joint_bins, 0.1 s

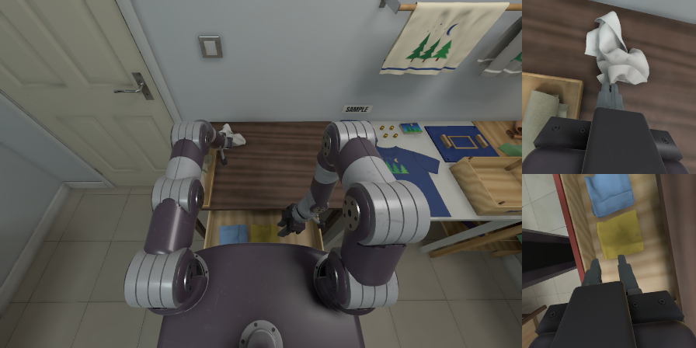R joints -3 27 60 100 -90 -26 6, 265 -81 834, -13 43 -89, 98 -5 -17, 31. L joints -1 83 -10 73 -3 -4 3, 697 178 839, 61 -1 -79, -2 -100 0, 2. Torso joints 769. Base. Head 0 57. Camera 13 0 1631, 54 0 -84, 0 -100 0

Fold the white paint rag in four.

129 115 137 128 143 130 121 85 127 115 130 143 121 124 134 0 128 128 128 128 128 128
